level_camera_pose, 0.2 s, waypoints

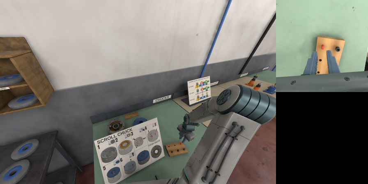R 341 688 408, 0 100 0, 41 0 -91, 20. Base. Camera 772, 0 53 85, 100 0 0
R585672352500600500541500409020 B500500500

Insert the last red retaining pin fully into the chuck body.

R586674352500600500541500409020
